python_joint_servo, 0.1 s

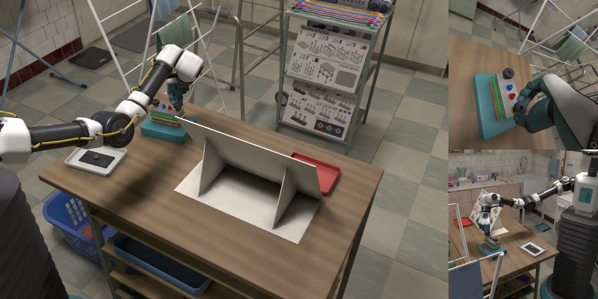R joints 56 33 54 49 -89 -50, 598 -464 134, -1 0 -100, 82 57 -1, 20, tips 16 30 124, 23 64 125, 7 65 124, -10 42 56, -22 41 51. Torso joints 360. Base. Camera -614 -804 993, 75 11 -65, 14 -99 -1
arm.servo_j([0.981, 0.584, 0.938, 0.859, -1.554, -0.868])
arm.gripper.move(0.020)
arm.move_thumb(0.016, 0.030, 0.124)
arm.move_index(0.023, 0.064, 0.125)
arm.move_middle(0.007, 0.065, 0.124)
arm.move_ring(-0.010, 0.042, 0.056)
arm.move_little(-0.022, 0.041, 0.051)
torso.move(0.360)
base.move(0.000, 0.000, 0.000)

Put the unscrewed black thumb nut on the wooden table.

arm.servo_j([0.988, 0.584, 0.934, 0.857, -1.558, -0.865])
arm.gripper.move(0.005)
arm.move_thumb(0.016, 0.041, 0.121)
arm.move_index(0.023, 0.059, 0.123)
arm.move_middle(0.006, 0.060, 0.123)
arm.move_ring(-0.011, 0.043, 0.055)
arm.move_little(-0.021, 0.041, 0.052)
